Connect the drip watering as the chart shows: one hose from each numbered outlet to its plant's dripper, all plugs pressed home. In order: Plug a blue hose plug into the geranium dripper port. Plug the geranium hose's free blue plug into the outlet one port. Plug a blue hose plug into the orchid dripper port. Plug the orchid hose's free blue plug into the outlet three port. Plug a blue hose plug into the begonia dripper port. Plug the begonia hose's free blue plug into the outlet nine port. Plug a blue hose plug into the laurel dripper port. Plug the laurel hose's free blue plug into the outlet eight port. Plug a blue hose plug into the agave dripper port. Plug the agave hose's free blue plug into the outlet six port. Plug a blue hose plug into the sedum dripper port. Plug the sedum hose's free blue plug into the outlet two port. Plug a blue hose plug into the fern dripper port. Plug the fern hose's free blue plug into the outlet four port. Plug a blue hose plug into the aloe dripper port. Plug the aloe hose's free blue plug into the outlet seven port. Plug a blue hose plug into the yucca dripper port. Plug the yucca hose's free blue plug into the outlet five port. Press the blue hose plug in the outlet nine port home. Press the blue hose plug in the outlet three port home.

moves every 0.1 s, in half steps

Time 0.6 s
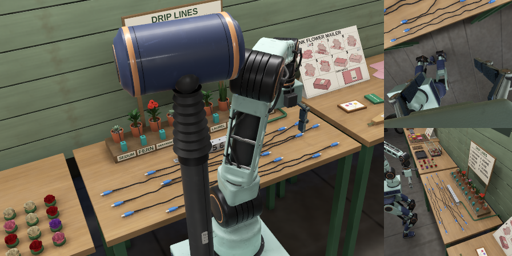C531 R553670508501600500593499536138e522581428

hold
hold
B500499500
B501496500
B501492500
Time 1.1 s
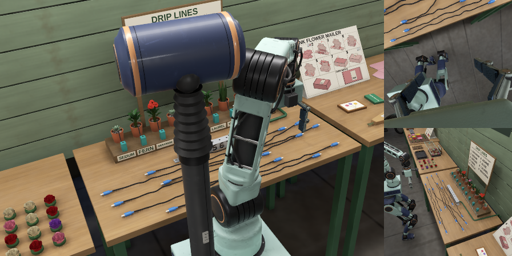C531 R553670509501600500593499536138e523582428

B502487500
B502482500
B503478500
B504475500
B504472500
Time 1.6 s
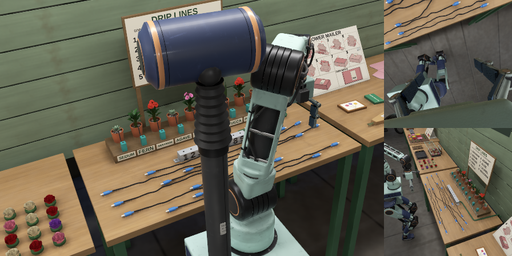C531 R563670514501600500593499536138e532582433

B504469500
B505466500
B505465500
B505464500
B505464500
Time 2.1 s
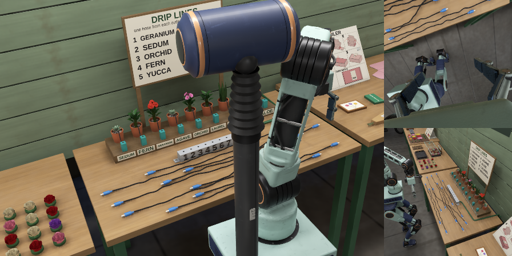C531 R580670524501600500593499536138e548582443

B506463500
B505464500
B505466500
B505468500
B504470500
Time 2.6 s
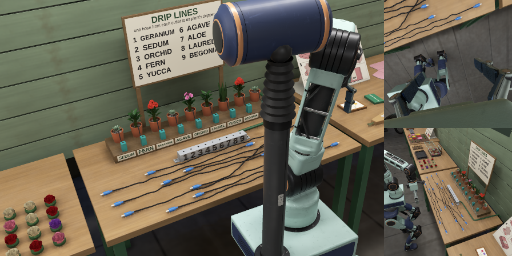C531 R597670534501600500593499536138e565582453

B504473500
B503477500
B503480500
B502484501
B502488501
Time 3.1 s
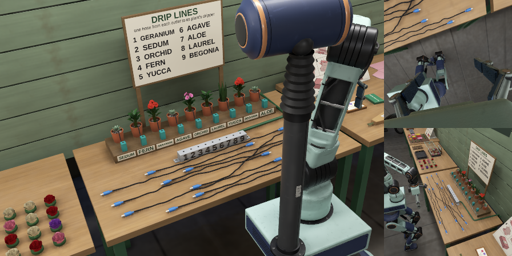C531 R607670539501600500593499536138e576582459

B501493500
hold
hold
hold
hold
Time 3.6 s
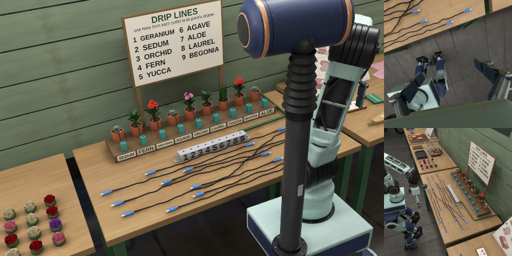C531 R608670540501600500593499536138e578582459

R496500502500500500460
R476502504498504500460
R453504511496506502460
R431508517494510504460
R414512522492514503460
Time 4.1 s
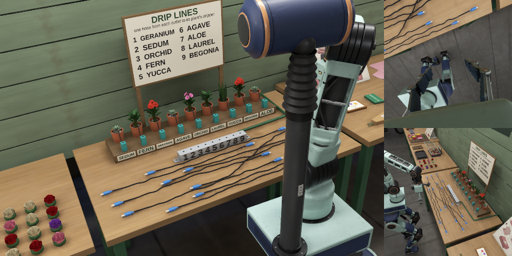C531 R596672543499600496595502530090e576581462

R400516527490520505460
R388522528487524507460
R386526530485526507465
R388526530483528507500
R388528530483530509500
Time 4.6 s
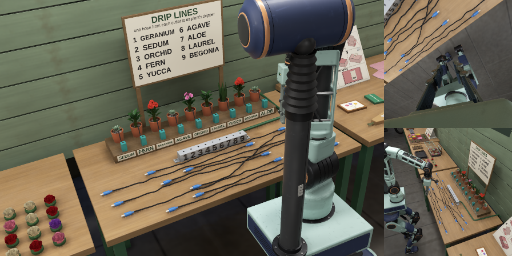C531 R566678551492598483599509505033e567580478

R390530530483532509500
R388530530483534511500
R390530530483534511500
R392530530483536511500
R392532530481536511500
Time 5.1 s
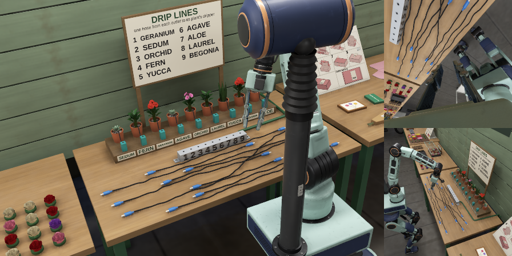C531 R535687559477593472595514471033e553585497

R394534528481536509500
R392534530481538509500e448534554
R392534530483536511500
R392536530483536511500
R392536528483536511500
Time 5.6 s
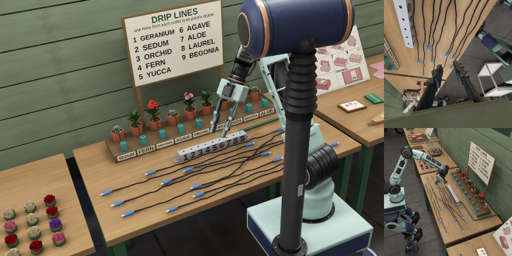C531 R505697567460585466578512439033e539595512

R390538530483536511500
R392540528483534509500
R392544528485534509500
R392546528487530507500
R392550526487528507500
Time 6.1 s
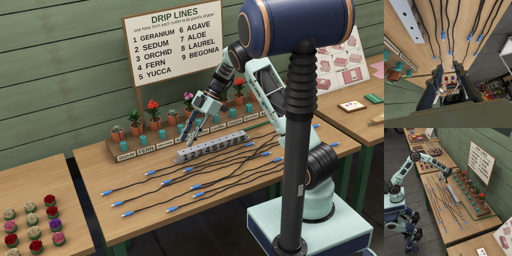C531 R474709574445576467556505418034e528607524

R398558525489526507500e458554529
R406564523491524507500e458556525
R425566517494518506500
R443566512496514504500
R465558507
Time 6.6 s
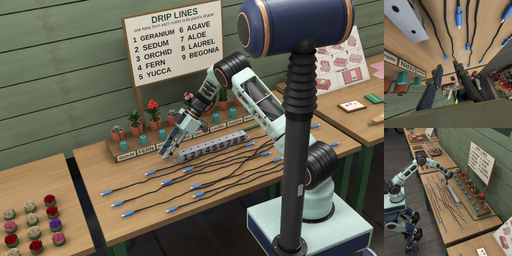C531 R452727578437571470542499409033e518623531

R480546505
R494526504
R500508502
hold
hold
hold
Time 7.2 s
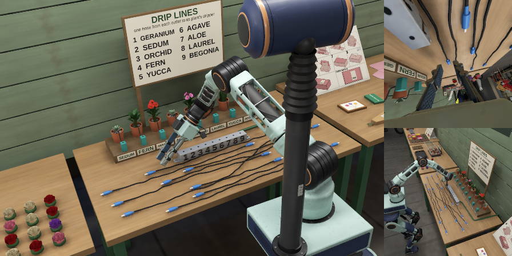C531 R451732578436571471541500409034e516627533

hold
hold
R481514491
R463526483500500500488
R459528481
R465522483
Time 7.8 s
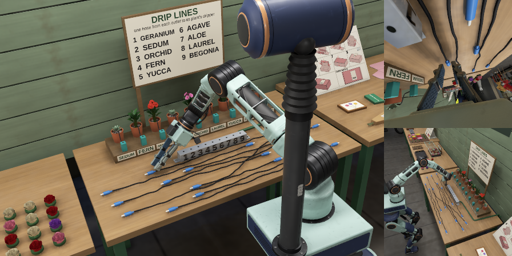C531 R444736575436571471542500409021e513630533

R473520486
R483520491
R492516497
R498512500
R500508500
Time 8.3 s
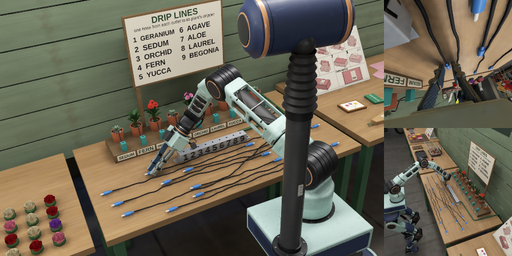C531 R440741574436571471541500409021e511633533

hold
hold
R500504500500500500490
R500504500500500500490
R500504500500502500490
R500504502500502500486
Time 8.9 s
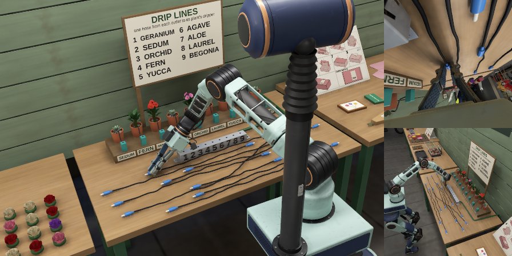C531 R440741573435571471541500409013e511633533

hold
hold
hold
hold
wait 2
R502478502e497486488
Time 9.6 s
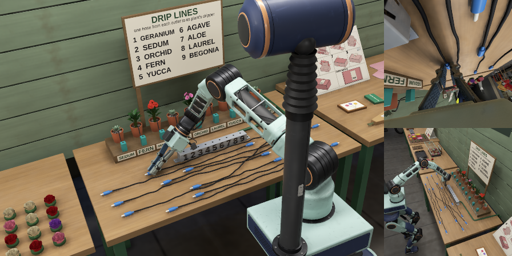C531 R440740574435571471541500409012e511633533

R506452502502498498500
R508430505510492497500
R509424511521484493500
R509426517531476488500
R509432519541468483500
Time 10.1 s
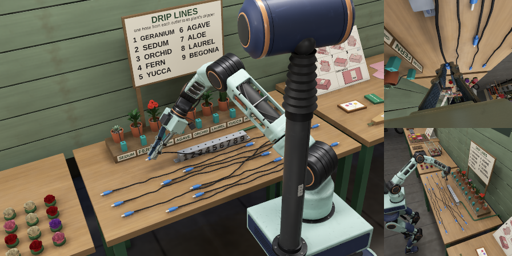C531 R443721577444580477554514417012e512621525

R508438523547466481500
R508448525547466481500
R508454527547464481500
R508458527547464481500
R508464529547466481500
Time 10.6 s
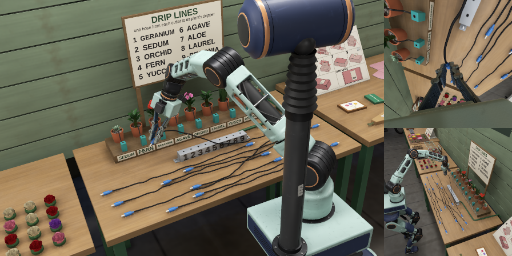C531 R445708584463593501581533451012e510612512

R508466531549464482500
R508472533549464482500e490482451
R507476537549466484500
R507482541549466482500
R509484543549466482500
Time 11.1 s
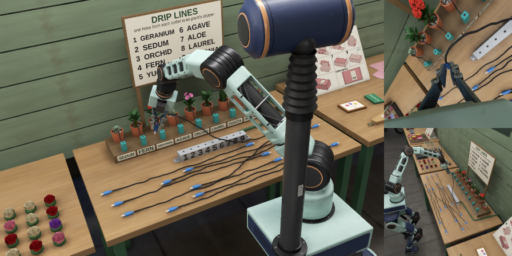C531 R447701594473590534595530497012e508607500

R509490547547466481500
R508496551547466483500
R506506557547466483500
R506516561547466483500
R503532562535476489500
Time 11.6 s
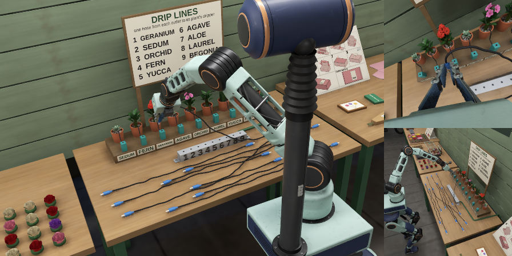C531 R449702609471573561593507536012e507607498

R504546560523484492500
R501550546512492497500
R500546526
R499528512
R500510504
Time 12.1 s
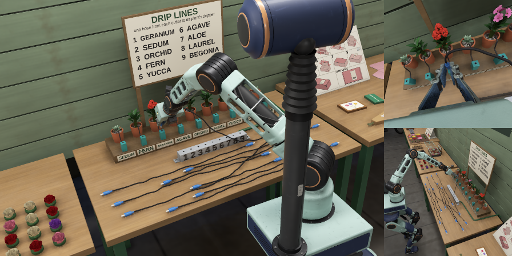C531 R449712618469569565591502541012e505614508

hold
hold
hold
hold
hold
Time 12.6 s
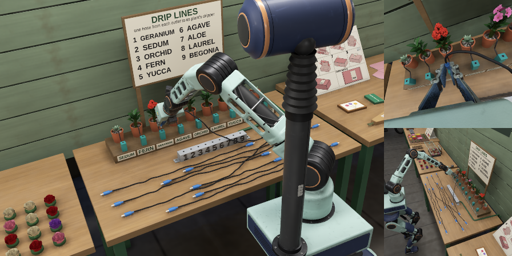C531 R449712618469569565591502541012e505614508

hold
hold
hold
hold
R500510502500500498500
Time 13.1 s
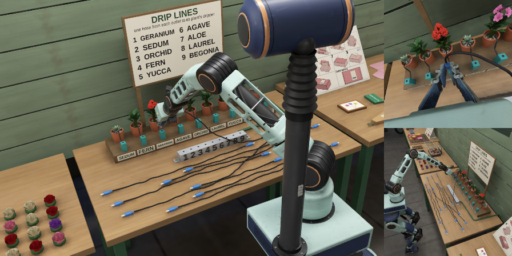C531 R449712618469569565591502541012e505614508

R500520504500500496500
R500520502
R502516500
R502512500
R500512500
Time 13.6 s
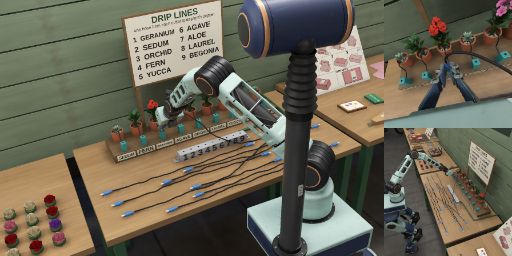C531 R449716618470569566591500541012e503617509

R500508498
hold
hold
R502512498496500498500
R502518496
R502526496494500498500
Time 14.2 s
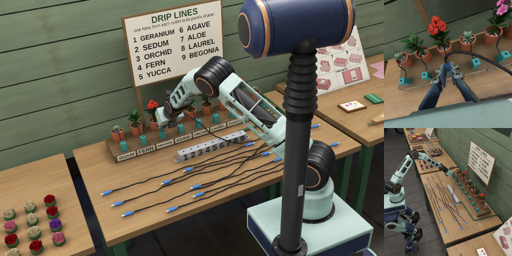C531 R449717618470569565591500541012e503617510

R502532494
R502536494492500495500
R502540494
R502538496
R502530496
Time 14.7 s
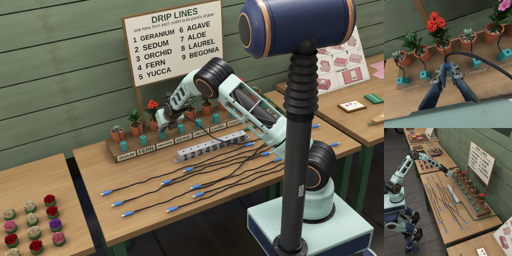C531 R449719618470570565591500541012e503619511

R502516498496500498500
R500504498500500500500
R500500500
hold
hold
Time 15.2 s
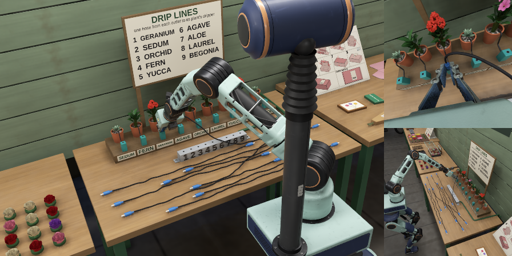C531 R449719618470570565591500541012e503618510

R500500500500500500510
R500500500500500500509
hold
hold
hold
hold
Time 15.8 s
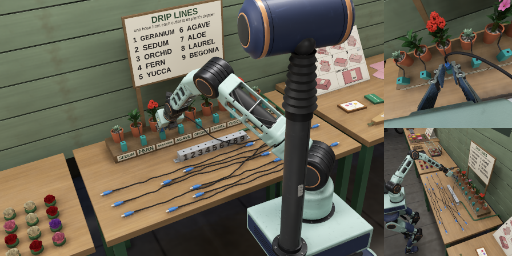C531 R449719618470570565591500541021e503618510

R509480485
R518458469
R533440456
R550438454498498496500
R571442455493490485500
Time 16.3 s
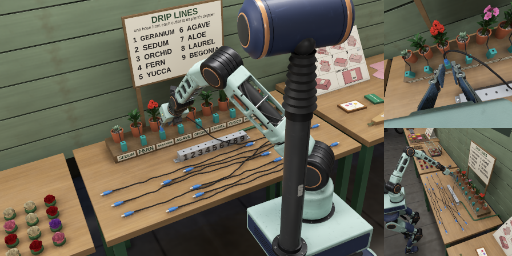C531 R456708610470570565591500542021e510606502

R593450463486482473513
R606466476481476464500
R609486490479474460500
R608500502477470456500e538490525
R602508509477470454500e518504533
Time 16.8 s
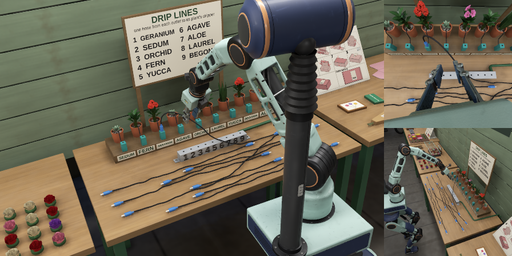C531 R484700604483587547576481562034e527595502

R597514515477468454500e505516542
R595518521477468454500
R591520523477468452500
R586522524477470452500
R582526526477470454500
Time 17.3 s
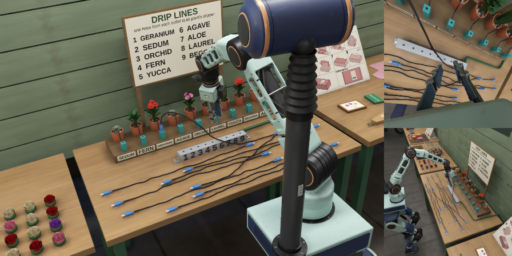C531 R510704609513596526542471586034e526602515

R584530528477470454500
R586532530477468454500
R584534532479468454500
R588536535481470457500
R588540537481472458500
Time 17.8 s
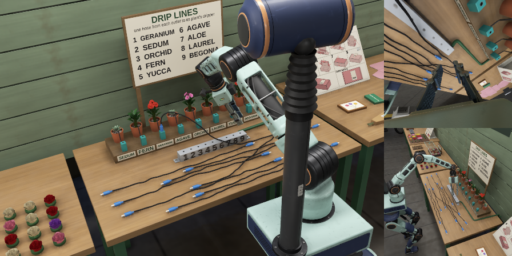C531 R533713618547587515504481598034e522617530

R591546539481472458500
R589550543485474463500
R581552542488480471500
R567552537491486479500
R548550528497492490500
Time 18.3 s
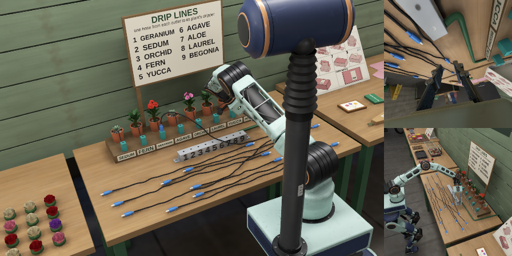C531 R556727629569571514481500598034e521636542

R529542518
R513524509502498500500
hold
hold
hold
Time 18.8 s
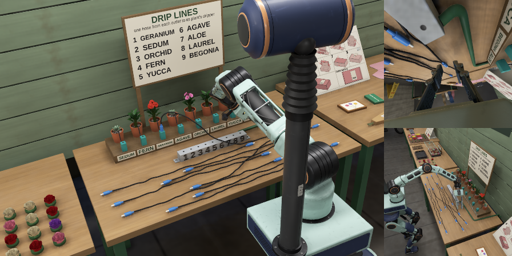C531 R560732631570570515479500598034e522641544

hold
hold
hold
R514502495500486500500
R527506486502472500500e484452469
R532504480502468500500
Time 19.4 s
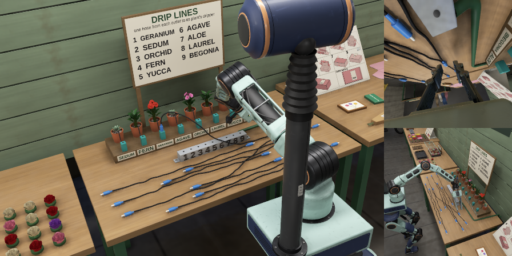C531 R564733629567570525466499594034e521635541

R529506482500470500487
R528512496500482500500
R527518508
R523518512
R513514511
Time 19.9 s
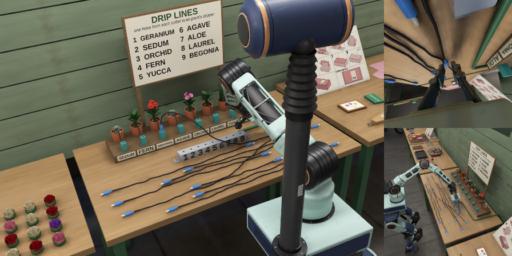C531 R571737629564570532455499590021e521631539

R501508518
R488506523
R489508519
R493514510
R498518504
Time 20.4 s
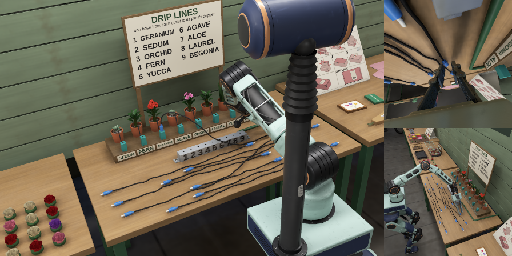C531 R570737633565569532456500590022e522635542

R498520504500498502478
R496520506
hold
hold
hold
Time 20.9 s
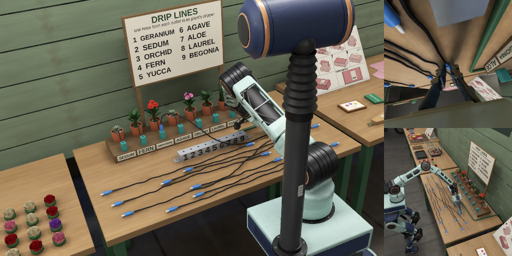C531 R570740633564570532455500589013e522636542

hold
hold
hold
R494478496
R489452491
R477434480504504506500
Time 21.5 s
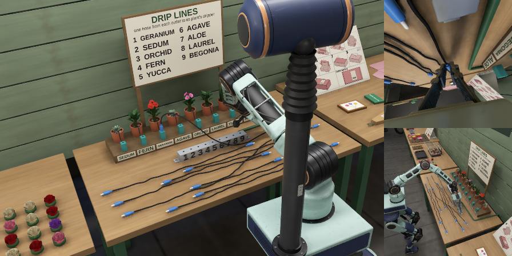C531 R568735632564570533455499589012e522632540

R464430469505510512500
R449426460506518523500
R439430455510524533500
R433438455511528539500
R429444457511532543500
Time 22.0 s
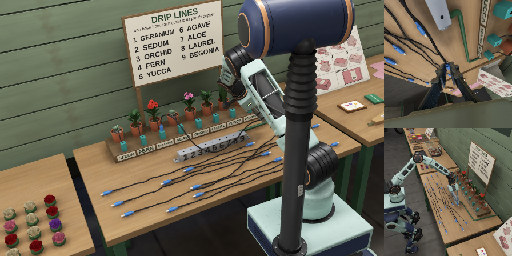C531 R554716622550581530473481595012e527611527

R431454459511532545500
R431460459513532545500
R431466459515532547500
R431472461513532547500
R433476463513532547500
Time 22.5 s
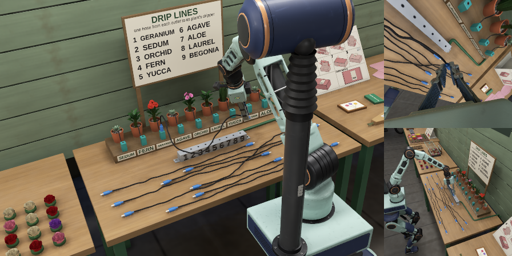C531 R535705610521593531513465593012e536597514

R431480463515532545500
R430486465515532545500
R428492465513532547500
R428496465513532547500
R426498465515532545500
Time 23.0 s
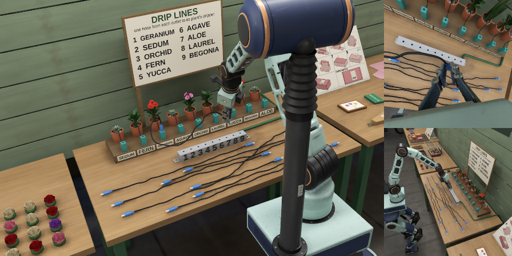C531 R516702601492590543555469577012e543589502

R420504466515530545500
R416512468515530545500
R416520470513530543500
R414526472513528539500
R412536475513526537500e462520527
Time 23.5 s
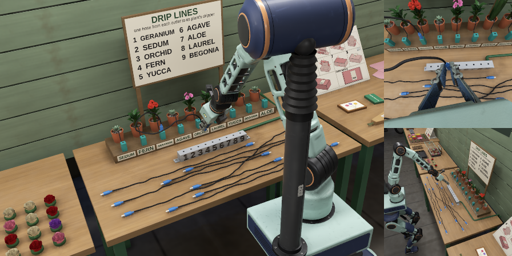C531 R492706592472575560584489553012e539588498

R411546481512524533500
R422554492508516523500
R434556501505506512500
R455552511502502506500
R475542514
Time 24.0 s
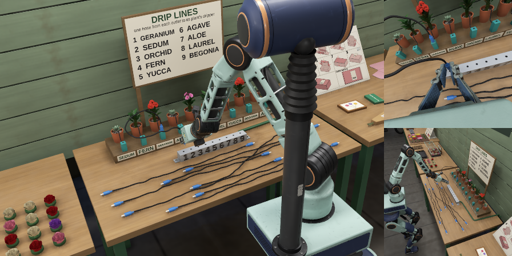C531 R473720591467565569591502541012e524599509

R489524509
hold
hold
hold
hold
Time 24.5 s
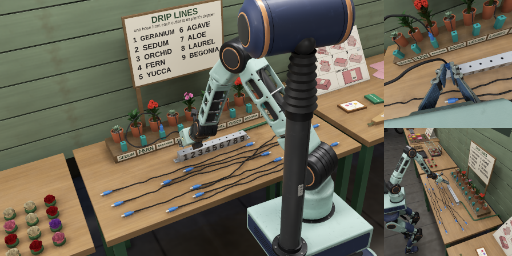C531 R471723592467565569591502542012e522602511

hold
hold
hold
hold
hold
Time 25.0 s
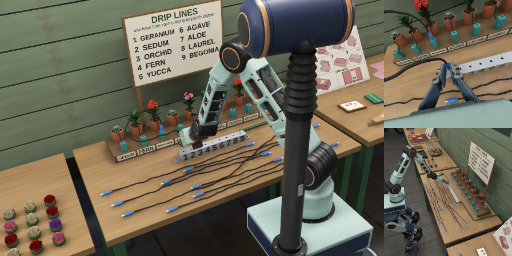C531 R471723592467565569591502542012e522602511

hold
hold
hold
hold
hold
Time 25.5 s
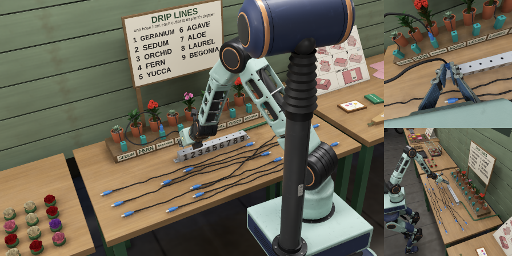C531 R471723592467565569591502542012e522602511

hold
R498508498
R498518498498500502500
R498518500
R500514500
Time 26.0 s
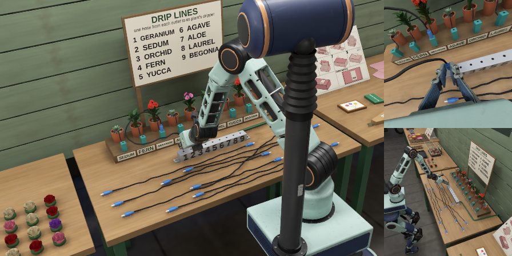C531 R471726592467565568591503542012e522603513

R500512498
R502512498
R500508498
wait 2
R500504500
hold
R502504500
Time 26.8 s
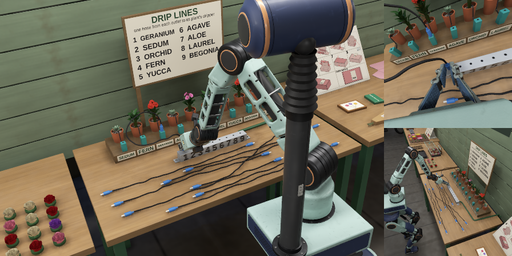C531 R471728592466564569591503542012e521604514

hold
hold
R502506500
R502510498498500498500
R504516498496500498500
R504524496494500498500
